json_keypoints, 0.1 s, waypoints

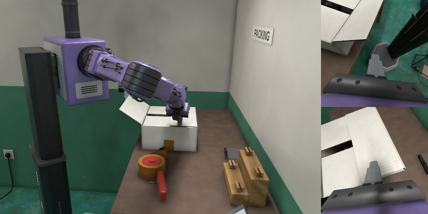R 425 -267 149, 49 42 -76, 65 -76 0, 0. L 356 135 143, -34 -62 -71, -87 49 0, 0. Base. Camera -286 -1157 601, 53 78 -32, 83 -56 1
{"right": {"points": [366.3, -317.1, 240.5, 418.4, -259.0, 148.8, 431.4, -274.2, 148.8]}, "left": {"points": [397.0, 208.8, 227.3, 347.0, 139.5, 142.5, 364.4, 129.7, 142.6]}, "base": [0.0, 0.0, 0.000]}

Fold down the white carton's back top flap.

{"right": {"points": [367.7, -318.6, 240.1, 419.5, -259.7, 148.7, 433.3, -275.8, 148.6]}, "left": {"points": [391.4, 164.4, 247.3, 341.2, 95.2, 162.5, 358.7, 85.3, 162.6]}, "base": [-0.2, 0.0, 0.001]}
